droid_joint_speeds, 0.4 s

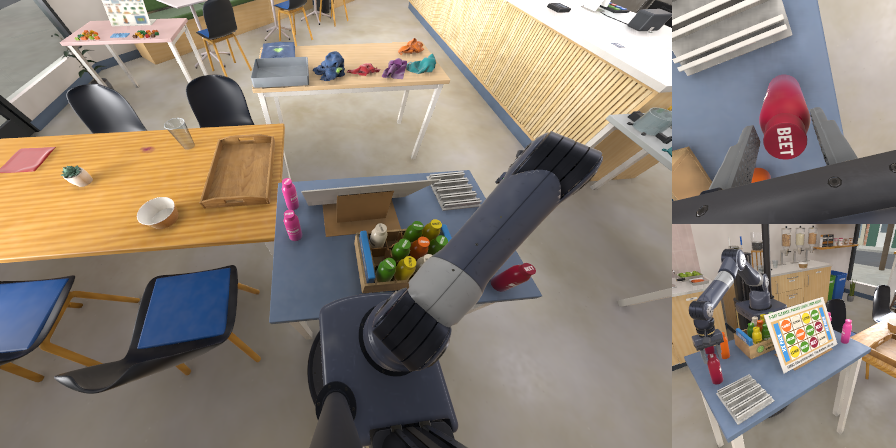R joints 52 64 44 0 72 -50, 447 -492 977, -1 0 -100, -2 -100 0, 52. Torso joints 590. Base. Head -6 57. Camera 10 144 1602, 54 -6 -84, -11 -99 0

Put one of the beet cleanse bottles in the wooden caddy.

[0.00, 0.00, -0.01, 0.00, 0.01, 0.00, 0.88, 0.000, 0.000, 0.000, 0.000, 0.00, 0.00]
